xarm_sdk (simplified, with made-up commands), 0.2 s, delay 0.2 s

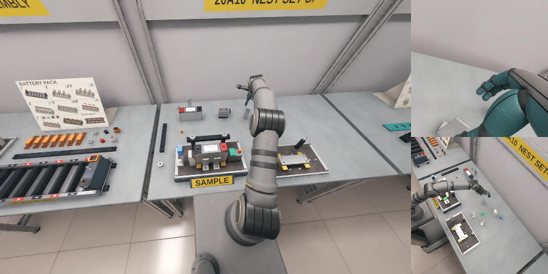R 674 -182 151, 6 9 -99, 76 -65 -1, 63, tips 13 2 104, 18 77 105, 4 77 105. Base. Head -6 53. Camera 14 151 690, 60 -6 -80, -10 -100 0
arm.set_servo_cartesian([673.9, -182.3, 150.9, -179.3, -6.3, 49.6])
arm.set_gripper_position(662)
arm.move_thumb(12.5, 1.8, 104.4)
arm.move_index(17.5, 77.0, 105.5)
arm.move_middle(3.5, 77.3, 105.3)
base.move(0.0, 0.0, 0.0)
head.move(-5.6, 52.7)

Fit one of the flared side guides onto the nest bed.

arm.set_servo_cartesian([668.6, -188.8, 151.4, -179.9, -0.1, 50.1])
arm.set_gripper_position(659)
arm.move_thumb(12.6, 1.6, 104.4)
arm.move_index(17.5, 76.7, 105.2)
arm.move_middle(3.6, 77.6, 105.5)
